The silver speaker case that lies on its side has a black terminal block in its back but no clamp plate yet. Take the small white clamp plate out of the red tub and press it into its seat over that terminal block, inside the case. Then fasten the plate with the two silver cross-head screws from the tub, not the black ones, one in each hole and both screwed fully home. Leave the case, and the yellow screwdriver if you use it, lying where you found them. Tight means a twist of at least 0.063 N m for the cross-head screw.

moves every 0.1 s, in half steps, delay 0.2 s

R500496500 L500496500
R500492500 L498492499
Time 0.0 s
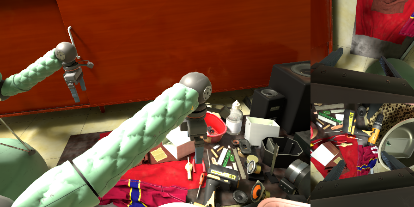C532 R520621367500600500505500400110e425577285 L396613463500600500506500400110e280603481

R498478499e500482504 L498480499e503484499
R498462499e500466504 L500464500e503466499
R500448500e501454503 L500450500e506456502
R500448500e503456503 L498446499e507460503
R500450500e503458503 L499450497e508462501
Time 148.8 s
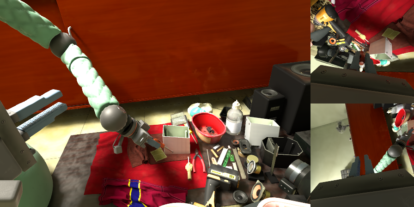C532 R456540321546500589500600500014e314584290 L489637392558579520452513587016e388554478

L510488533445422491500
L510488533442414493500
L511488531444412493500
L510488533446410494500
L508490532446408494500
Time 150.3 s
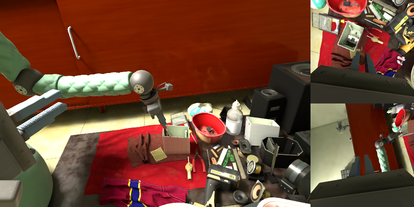C532 R456540321546500589500600500014e315584289 L497631418529595509520503402016e357579440

L511492531472398505500e533490418
L513492532474396504500e537484420
L513490532476398505500
L511492531480404507500e545478452
L511490531482404507500e545480476
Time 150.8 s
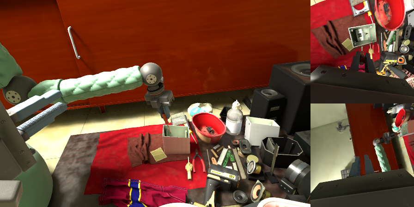C532 R456540321546500589500600500014e315584289 L499631427519598505591485461016e363578417

L513490532484408506500e542482494
L514492534489418506500e540484508
L512492533491432507500e540484504
L512492533494452504500
L512494533497466503500
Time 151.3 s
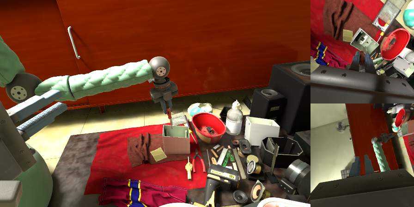C532 R456540321546500589500600500014e314584290 L502630436509600502590491542016e373573410

L511510529498480504500
L510528522498492504500
L506548516499498506500
L506556511499500506500
L506560511499500506500
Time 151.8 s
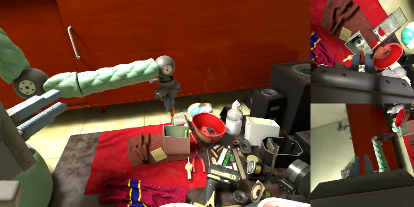C532 R456540321546500589500600500014e314584289 L505634443505600500579496562016e380570411

L504558511500500504500
L504544506
L499532502499500502500
L500522500
L500518500
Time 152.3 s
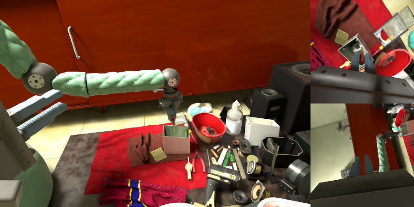C532 R456540321546500589500600500014e314584289 L506649445500600500579500562016e386567416

L500510500
L500504500
L500500500
hold
hold
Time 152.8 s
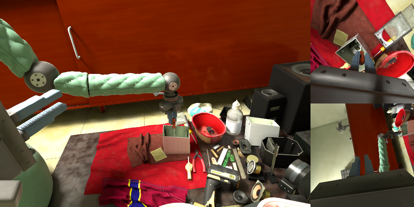C532 R456540321546500589500600500014e314584289 L506653445500600500579500562016e388566417

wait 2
L498502499
L498506499
L499506502
L501504503
L500504500
hold
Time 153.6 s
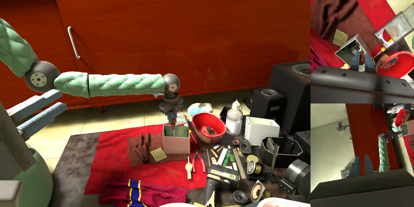C532 R456540321546500589500600500014e314584289 L506655445500600500579500562016e388566418

L498502499
hold
L500502500
L500502500
hold
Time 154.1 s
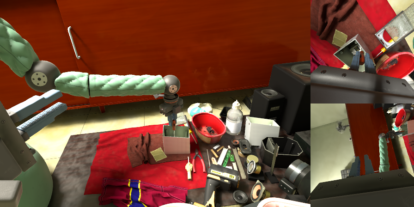C532 R456540321546500589500600500014e314584289 L506656445500600500579500562016e388566418

hold
hold
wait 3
L497502501
L497506501
L497508501500504500500
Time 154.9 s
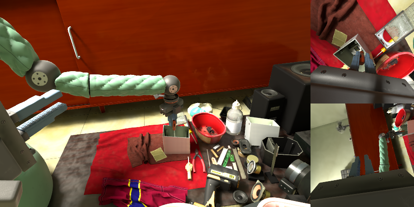C532 R456540321546500589500600500014e314584289 L506656445500600500579500562016e389566418

L500510500500524500500
L500510500500548500500
L502510501501578498500
L502510501501602498500
L502510501498612499500e500498555
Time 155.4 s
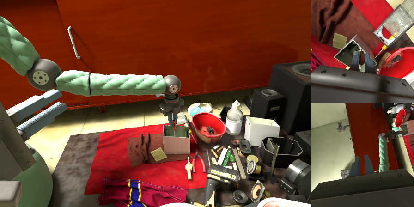C532 R456540321546500589500600500014e314584289 L507656445499600500588501547016e389565420

L502510501498614499500
L501510498498612499500
L502510496500616500500
L500510496500616500500
L498510495500614500500
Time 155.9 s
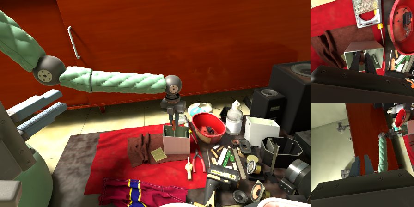C532 R456540321546500589500600500014e314584289 L508656445500600500588500453016e388566432

L498510495500616500500
L496510494500616500500
L495510496500616500500
L493510495500614500500
L493510497499616502500
